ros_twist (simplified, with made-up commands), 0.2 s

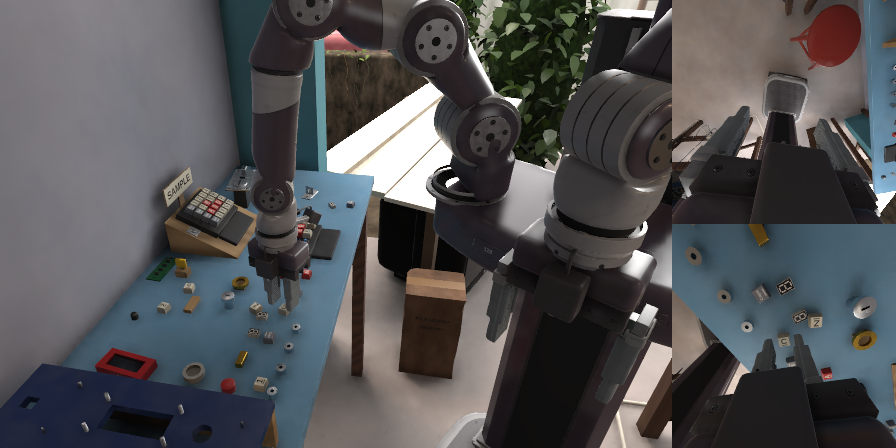R 303 -387 33, 0 0 -100, 27 -96 -1, 28. L 332 56 250, 0 0 -100, 0 -100 0, 94. Base. Camera 690 123 585, -61 -59 -53, -69 72 -1

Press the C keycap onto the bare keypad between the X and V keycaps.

right_twist: {linear: {x: -0.004, y: 0.000, z: -0.057}, angular: {x: 0.00, y: 0.00, z: 0.00}}
right_gripper: {position: 0.028}
left_twist: {linear: {x: 0.000, y: 0.000, z: 0.000}, angular: {x: 0.00, y: 0.00, z: 0.00}}
left_gripper: {position: 0.094}
cmd_vel: {linear: {x: 0.000, y: 0.000}, angular: {z: 0.00}}
